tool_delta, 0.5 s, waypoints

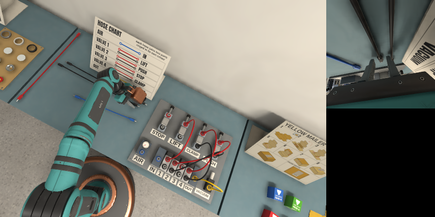R -9 940 328, 58 76 -29, 45 0 89, 33. Base. Camera 961, 16 94 31, 99 -17 0

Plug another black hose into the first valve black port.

R503499504500501500467 B500500500
